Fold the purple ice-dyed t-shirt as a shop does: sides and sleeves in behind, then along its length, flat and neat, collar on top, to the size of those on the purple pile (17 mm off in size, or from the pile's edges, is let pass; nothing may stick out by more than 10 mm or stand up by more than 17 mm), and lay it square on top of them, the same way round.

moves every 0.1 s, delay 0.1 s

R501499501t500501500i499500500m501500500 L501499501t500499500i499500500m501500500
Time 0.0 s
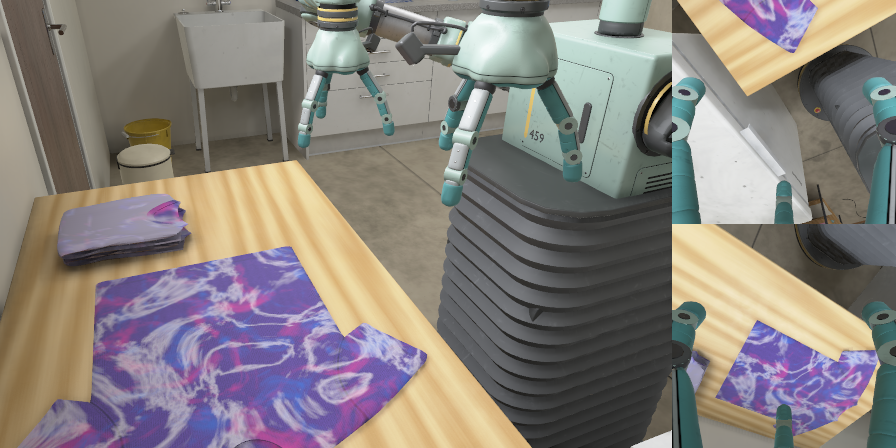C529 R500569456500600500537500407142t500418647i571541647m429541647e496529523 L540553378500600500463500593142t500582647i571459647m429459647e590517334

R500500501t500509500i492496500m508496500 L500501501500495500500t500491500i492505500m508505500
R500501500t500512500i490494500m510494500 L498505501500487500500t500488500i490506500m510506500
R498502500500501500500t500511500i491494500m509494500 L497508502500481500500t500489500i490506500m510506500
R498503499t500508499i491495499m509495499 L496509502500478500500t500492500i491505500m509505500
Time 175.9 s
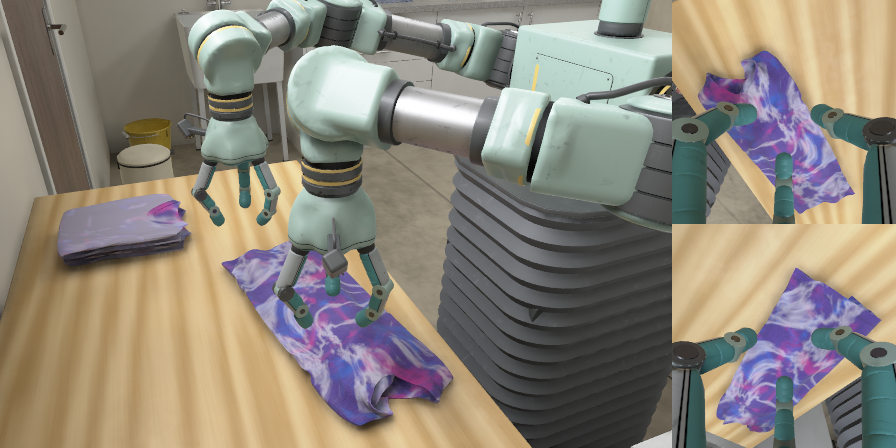C529 R464592428500600500584500554056t500464647i531518646m469519647e497532490 L499592370500600500415501447056t500536646i531482646m469482646e564537343

hold
R518500490497501501500t500505500i496497500m505497500 L502499499
R535501477494503501500t500512500i490494500m511493500 L502500498
R548503467491504502500t500512500i490494500 L502503496
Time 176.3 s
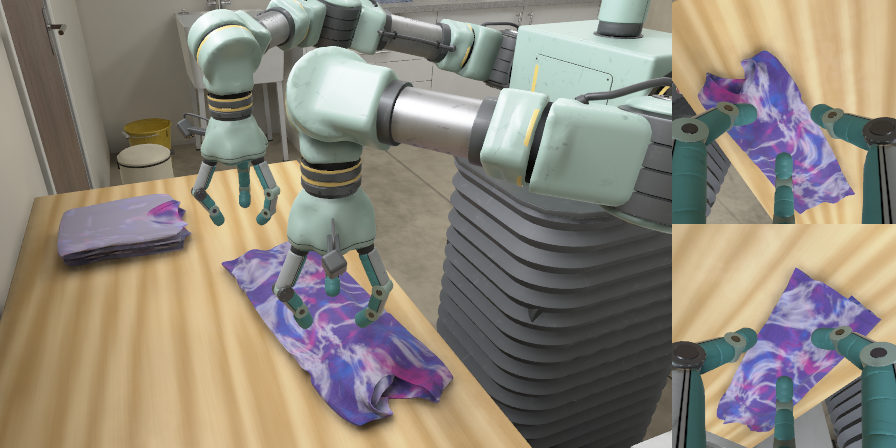C529 R464592427500600500585500553055t500465647i531518646m470518647e497532490 L499592370501600500415501447056t500536646i531482646m469482646e564537343

R549504466491504502500t500512500i490494500m511493500 L502505496500499501500
R548507467491504502500t500513500i490494500m511493500 L501508495
R548510467491504502500t500512500i490494500m511493500 L501509496
R546512468491504502500t500506500i490494500m506497499 L501511497
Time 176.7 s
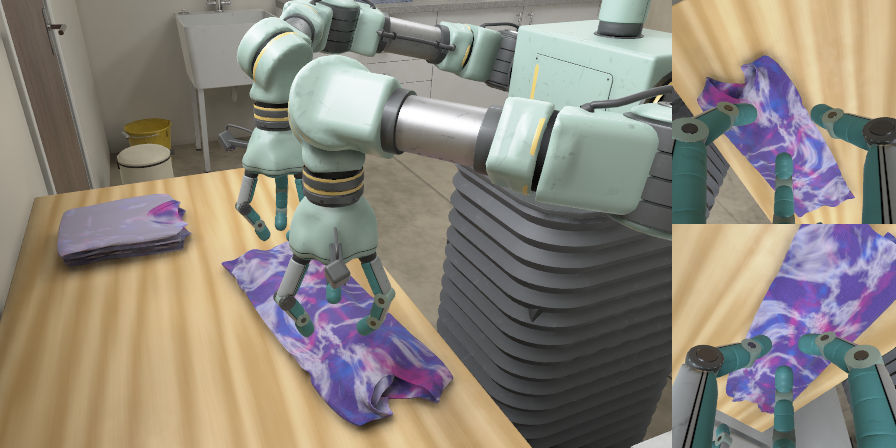C529 R481594415497599489587508549025t500481647i519511647m482510647e497534491 L499594368500600500416500446056t500536646i531482646m469482646e565538342

R545513469492504501500t500504500i495497500m505497499 L502512498499500500500
R543514471492504501500t500502499i499499499 L502514498
R541515472493504501500t500506498i496498497m507496497 L501515497
R538515474493504501500t500501500i498499500m501500500 L501516497
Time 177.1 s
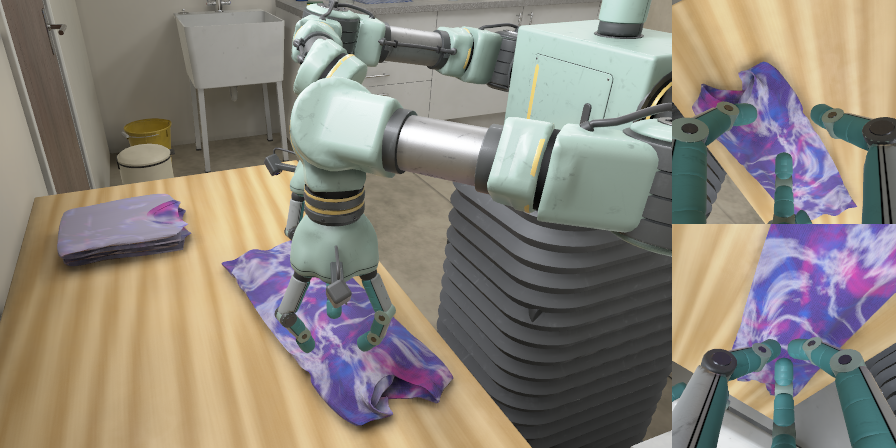C529 R497599403494598480589514544008t500488647i511506647m490506647e497539485 L499599367500600500416500446056t500536646i531482646m469482646e565541341

R536516475493503501500 L501516497
R534516478494503501500 L502516498
R532516479494502501500 L501515499
R529515481495502501500 L501515499
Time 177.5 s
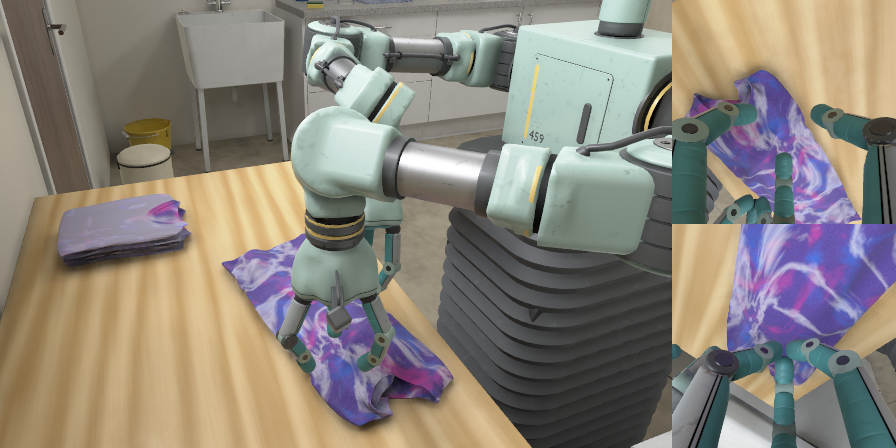C529 R509605394492596472590519538005t500490647i509505647m491505646e499544478 L500605365500600500416500446056t500536646i531482646m469482646e566545340

R525514483495502501500 L501514499
R522512486496502501500 L501512499
R519511488496502501500 L501511500
R516509491497501501500 L501508500
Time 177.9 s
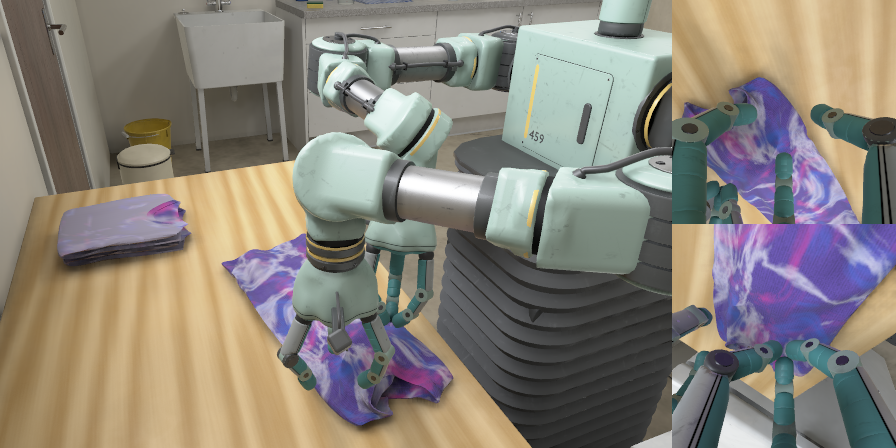C529 R519610387490594467591522535005t500489647i509505647m491506646e501549472 L500611364500600500416500446056t500536646i531482646m469482646e566548339

R513507493497501501500 L501507500
R509504495 L501504500
R506503497 L501503501
hold
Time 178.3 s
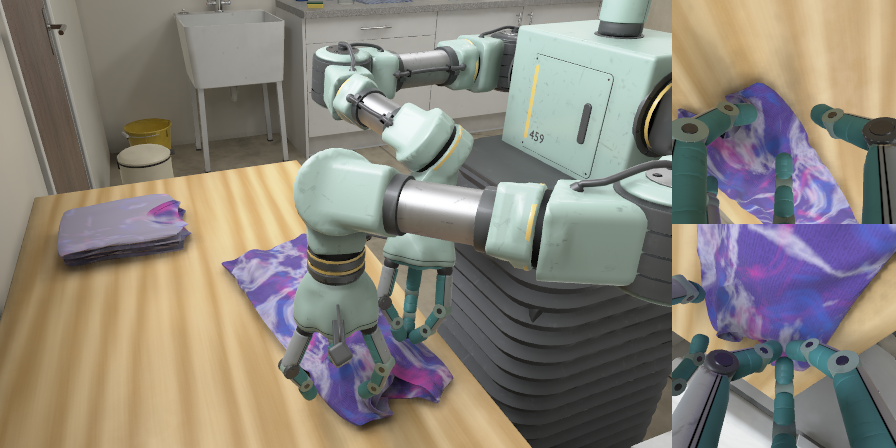C529 R523614383488593464591524533005t500489647i509505647m491506646e502552469 L500614364500600500416500446056t500536646i531482646m469482646e566550339

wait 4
R501498502
hold
R500498502
hold
hold
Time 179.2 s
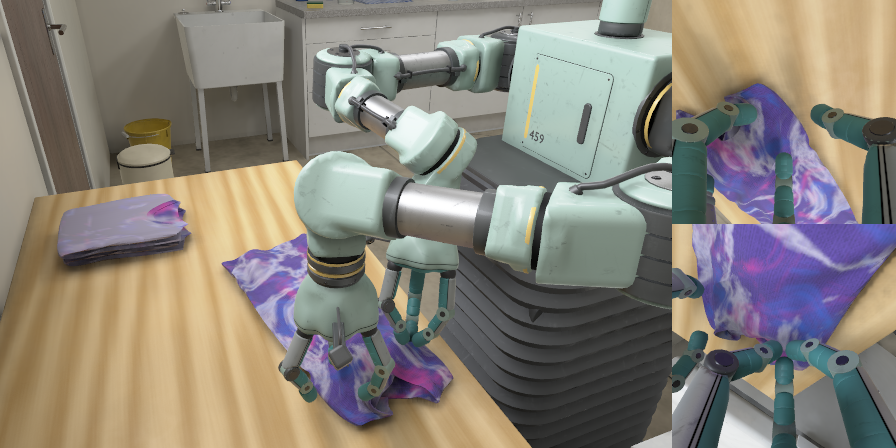C529 R524614383488593464591524533005t500489647i509505647m491506646e503553468 L500615364500600500416500446056t500536646i531482646m469482646e566551339

R501500501
R501502501
R501505501
R501506501
R501506502
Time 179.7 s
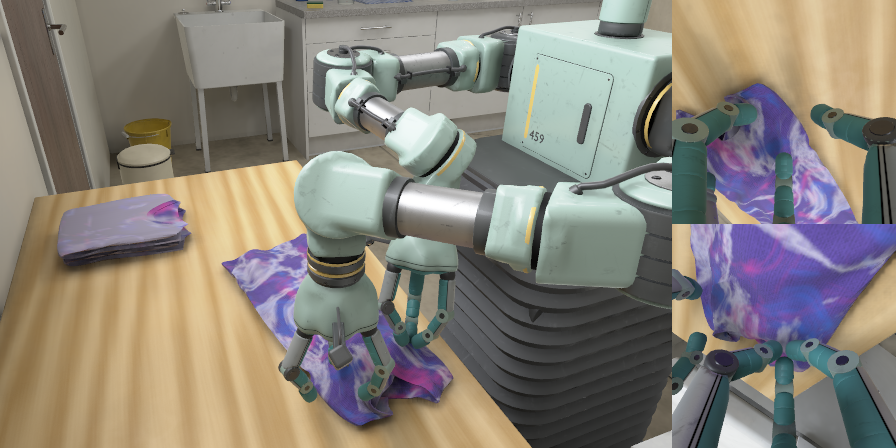C529 R524615383488593464591524533005t500489647i509505647m491506646e503553468 L500614364500600500416500446056t500536646i531482646m469482646e566551339

R501505502
R501505502
R500506501
R500505501
